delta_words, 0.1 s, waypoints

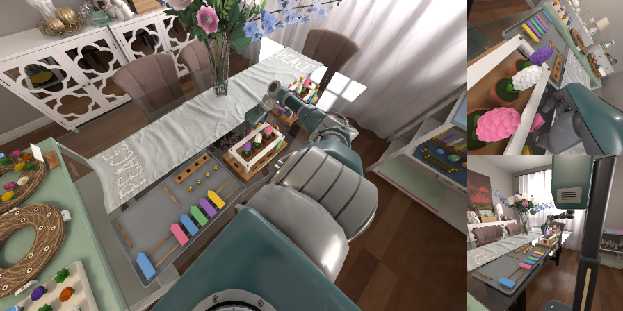R 91 642 525, -16 98 14, -76 -3 -65, 22, tips 14 22 124, 15 73 126, 6 45 65, -10 43 59, -22 41 53. Base. Head -46 60. Camera 754, 0 87 49, 100 0 0

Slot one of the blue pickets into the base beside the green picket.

R left 43 up 25 near 59 tipaway 0 open 1t501499500i500500500m500499508r500498505l501498505 B500500500 E502500
